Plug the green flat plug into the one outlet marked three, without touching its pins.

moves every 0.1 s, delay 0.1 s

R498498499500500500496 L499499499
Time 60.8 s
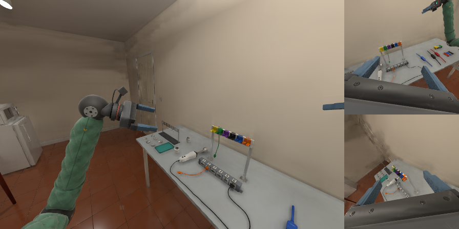C518 R655530358482534592597521511110e676625255 L481541365590530531520536409110e377636331

R494498505500501499500
R487497514501504499490
R479496524501507498500
R473496533501509497494
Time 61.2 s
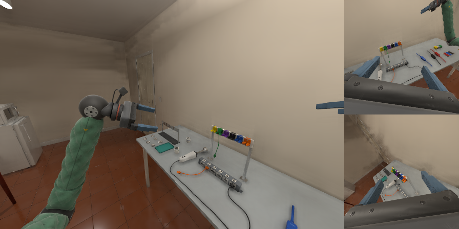C518 R652530361485534593598521508100e676623256 L481541365590531531520536409110e377636331

R469497538501510497500e509472514
R468500539501510497494e506473521
R468503539502511497500e501478528
R468506540502511497494e493486539
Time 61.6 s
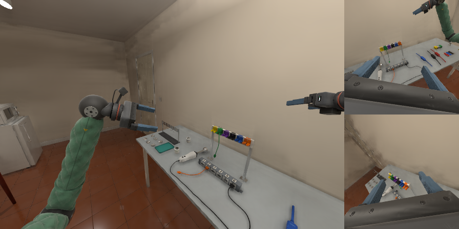C518 R640530378500534594598516494088e681610261 L481541365590531531520536409110e378636331

R468509540501511497500e484497549 L498498498
R469512539501511497495
R469514537502511497500
R468517537502511497495
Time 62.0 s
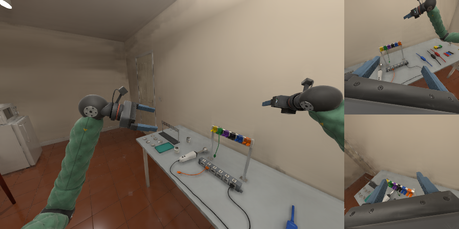C518 R626536398520532593596511475077e676607279 L481541365590531531520535409110e378636331

R470519535501511497500 L499498498
R470522534501512497495e471509541
R475519528502510497500e490487524 L499499498
R481514520501507498500e510463508
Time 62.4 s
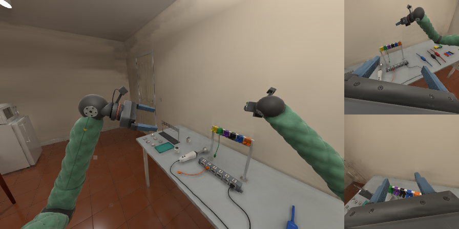C518 R615544412535530589592508461067e664611298 L481541365590531531520535409110e378636331

R488511513501505499500e516452501
R489511512501504499500e513451502
R489512513500504499495e508451506
R488513514500504499500e503452510
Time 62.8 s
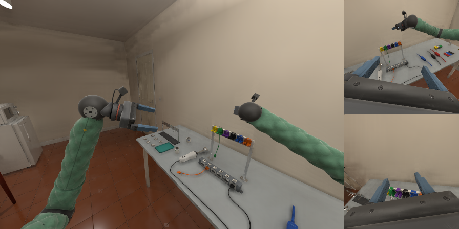C518 R608552421546526585587506451062e669592300 L481541364590531531520536409110e378636331

R487514515500505499500e499455513 L498499500
R488515514500505499500e492462517
R487515514500505499496e489466519
R484521517500506499500e482463526 Le502502499
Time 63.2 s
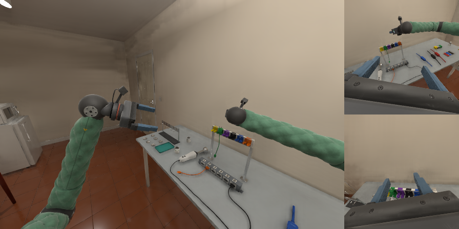C518 R603559428553525581583505445058e670572303 L481542364590531531519535409110e378636331

R481526521500508498497e475467533
R479529523500509497500e467473539
R478534525500509498496e461481542
R477537526500510498500e456491544
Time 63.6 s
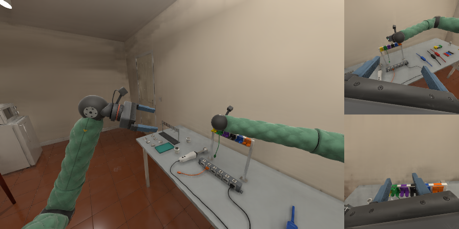C518 R595572438563522574576503435051e661557316 L481542364590531531520536409110e378636331

R477538525500510497497e453497544
R479537522501509498500e451492541
R481534519501508498500e450483537
R485527514500507498500e456487530
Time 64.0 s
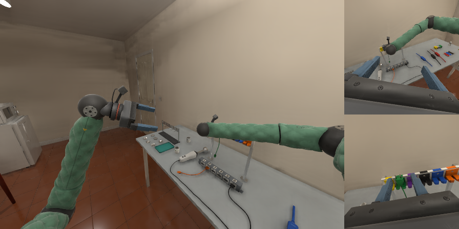C518 R586589449574519564565501424048e643551332 L481541364590531531520535409110e378635330

R490517509500505499500e465490522 L500498498
R495510504e476497515
hold
hold
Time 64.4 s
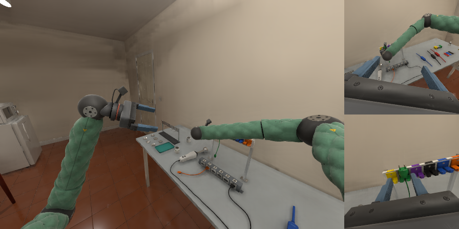C518 R583596453578517560561500421048e630545340 L481541364590530531520535409110e379635330

hold
hold
hold
R501497498
hold
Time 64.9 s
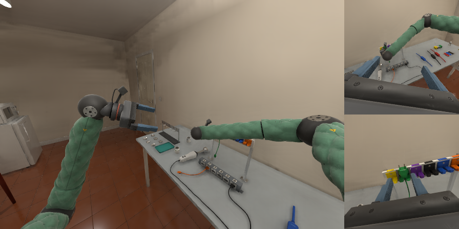C518 R583597453578517560561500421048e630545341 L481541364590530531520536409110e378635330

L500498498
hold
hold
R502500500502501497500e489502507
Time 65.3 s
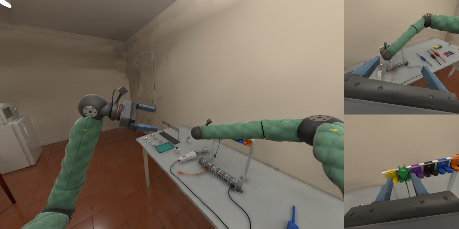C518 R583596453578517560561500421048e630544340 L481541364590530531520536409110e378635330

R505502502505501494500e486498508
R506503503507500492500e481493510
R508503504508500490500e477493512
R509503505509501488500e473495514
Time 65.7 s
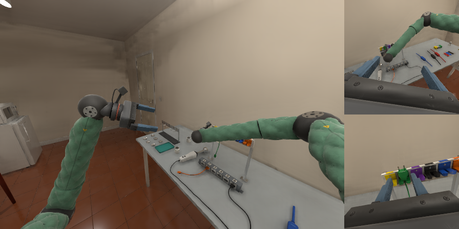C518 R585598454580508560560500420048e627541342 L481541364590530531520535409110e378636330

R509504505509501488500e474501514
R509504505509501488500e474505514
R511505505508501489500e472504514
R513503507506500492500e476504512
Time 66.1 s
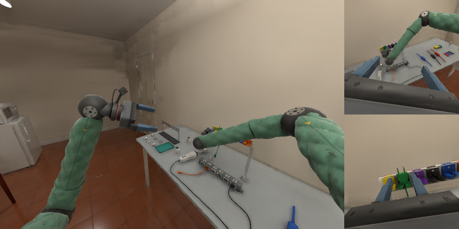C518 R589601457579482558559500419048e618538346 L481541364590530531520535409110e378635330

R515502509504500496500e483507509
R515501508502501498500e488509507
R511500506
hold
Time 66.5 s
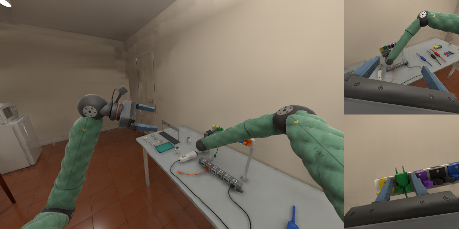C518 R595602461578474556559500419048e612537348 L481541364590530531520535409110e379635330

hold
R501499499500500500474
hold
hold
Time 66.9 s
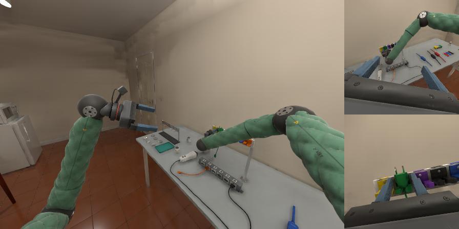C518 R596602462578474556559500419048e612538348 L481541364590530531520536409110e378635330

hold
R500498498
hold
hold
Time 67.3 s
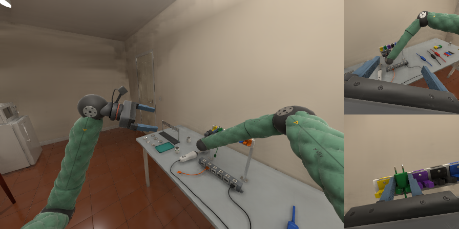C518 R596602462578474556559500419034e612538348 L481541364590530531520535409110e378635330

hold
hold
hold
R500498499
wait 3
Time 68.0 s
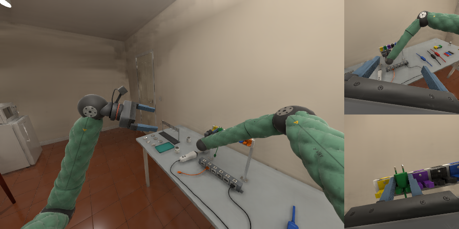C518 R596602462578474556558500419034e612538348 L481541364590530531520536409110e378635330

R495492494
R488488489
R478491481499500501500
R470498474499500502500
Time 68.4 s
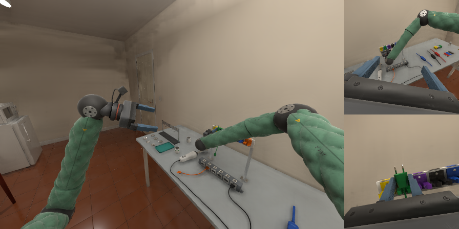C518 R592599459578474557559500419034e612536348 L481541364590530531520535409110e378635330

R466506469497500505500
R466514467494500509500e493508505
R468520466492500511500e496510504
R468522465491500512500e498514504
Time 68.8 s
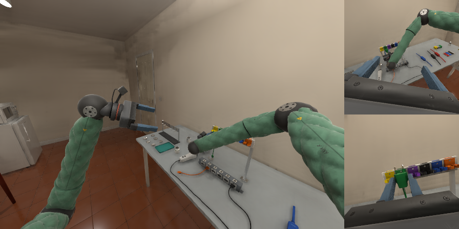C518 R577604446580486559559500419034e612534348 L481541364590530531520535409110e379635330

R469524466491500513500e496515505
R470526467490500514500e491505505
R475527471489500514500e492507505
R479528475489500514500e500515503
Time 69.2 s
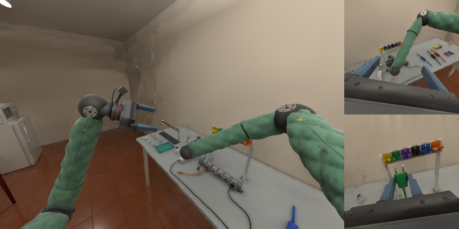C518 R564615432580510559560500420034e611536349 L481541364590530531520535409110e378635330

R485530479489500515500e507521501
R491529484489500515500e509522500
R496530488489500515500
R499530491490500515500
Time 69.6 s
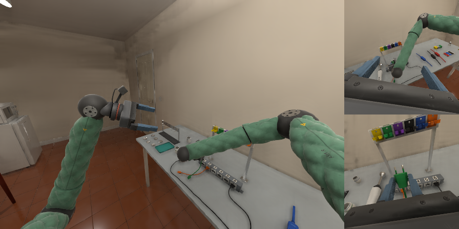C518 R558628424575537555560500420034e615542348 L481541364590530531520535409110e379635331

R501529493490500515500
R502529494490499514500
R503530495489499515500
R503530495489500515500
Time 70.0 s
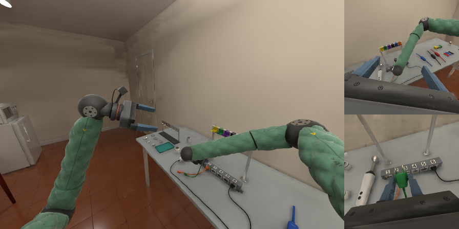C518 R557642421564560548560500420034e623550345 L481541364590530531520535409110e379635330

R503530495489500515500e517530492
R503528496490499514500e515528492
R504529496490499514500e512523493
R506529497490500515500
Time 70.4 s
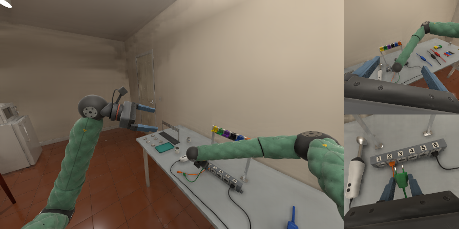C518 R558656420548580536560500420034e632561341 L481542364590530531520535409110e378636330

R509529502490500515500
R515531506489500515500
R520528511491499512500
R523525515493499510500
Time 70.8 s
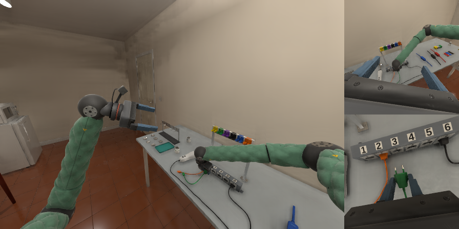C518 R563669422529593522560500420034e639569336 L481541364590530531520536409110e378635331

R519518513495500507500
R514510509497500505500e497510501
R507502504
hold
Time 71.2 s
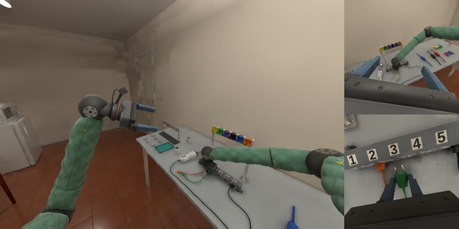C518 R570677427520597516561500420034e641575333 L481542364590531531520535409110e378636330

hold
hold
hold
hold
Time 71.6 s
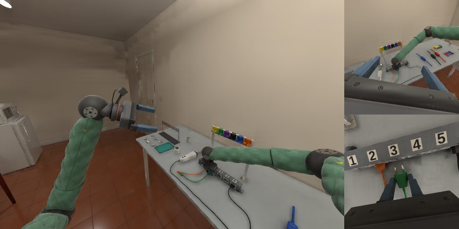C518 R571677427520597516561501421034e642575333 L481542364590530531520536409110e378636330

R499499499
hold
R499498500
hold
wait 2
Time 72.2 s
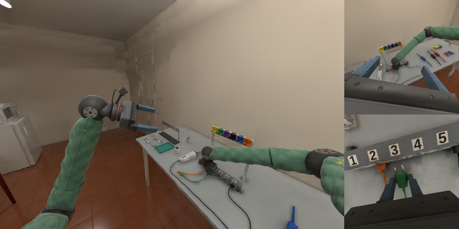C518 R571677428520597516561501421034e641575334 L481542364590530531520536409110e378636330

hold
R504506501500501500500
R508512505
R510511507500501500500
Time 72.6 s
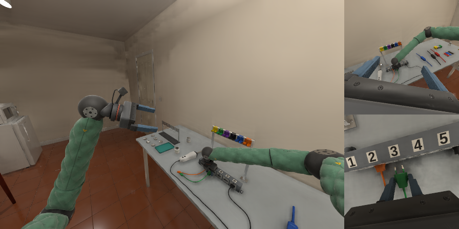C518 R572679428520597516560500420034e641576334 L481542364590530531520536409110e378636330

R511505508
R510501507
R509498505
R507498504
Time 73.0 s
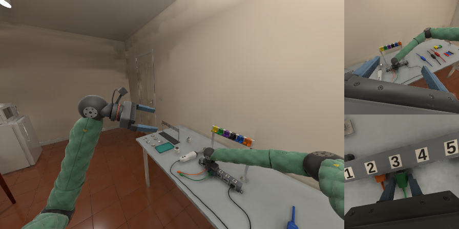C518 R576682432520597515560500420034e641578333 L481542364590531531520535409110e378636330

R506498504
R505498503
R504498502
hold
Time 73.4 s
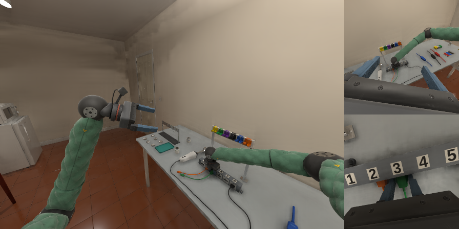C518 R579682434520597515560501420034e641579333 L481542364590530531520536409110e378636330

hold
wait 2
R500498499501500499510
R500498499501500499509
hold
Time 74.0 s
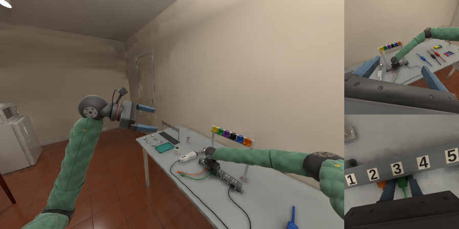C518 R579682434520597516560501420035e641579333 L481542364590530531520535409110e378636330

hold
R499499498500500499500
R496499496504500494500
R493499494508499489500
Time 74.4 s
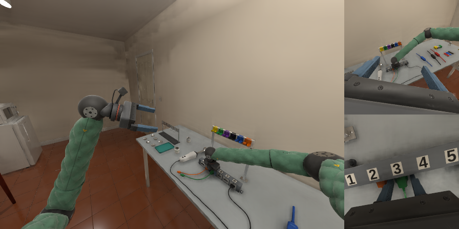C518 R579682434522596517559500420043e641578333 L481542364590531531520536409110e378636330

R492499493510499486500e483497513
R493499494510499486500
R495499496506499492500
hold
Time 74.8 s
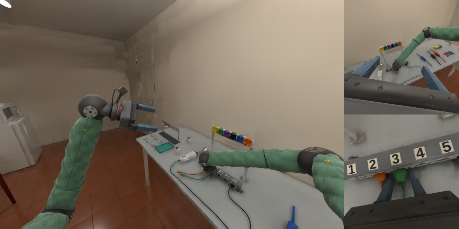C518 R576682431539587530561500421043e637576337 L481541364590530531520535409110e378636330

hold
R501498499500500500472
hold
hold
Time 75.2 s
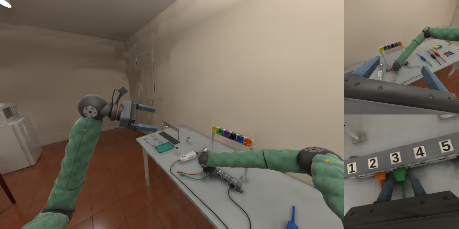C518 R576682431540586531561500421043e636576337 L481541364590530531520536409110e378636330

hold
hold
hold
R501500500
R503500502
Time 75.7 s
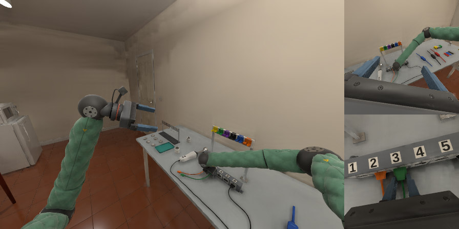C518 R576682431540586531561500421026e637575337 L481541364590530531520536409110e378636330

R506500504
R508500505
R509500505
R509500506
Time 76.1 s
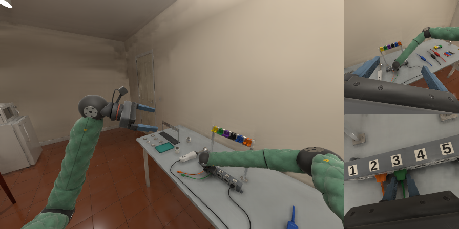C518 R577682433540587530561500421025e637576337 L481541364590530531520536409110e379636331

R509500506
R508500505
R508500505
hold
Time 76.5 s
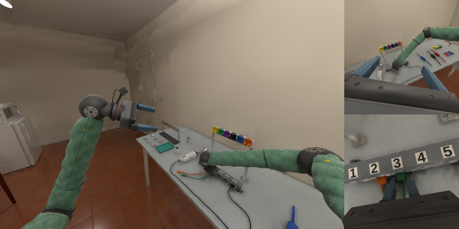C518 R579682434539587530561500421025e637576337 L481541364590530531520535409110e379636331

hold
hold
R504500502
R500500499
R499500498
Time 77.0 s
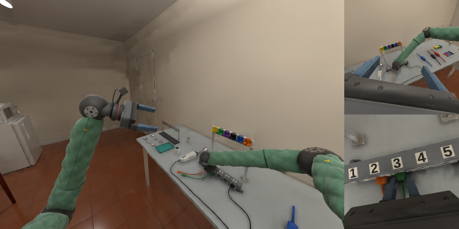C518 R579682434539587530561500421025e637576337 L481541365590530531520535409110e379636331

R499500497
R499500497 L500498497
hold
hold
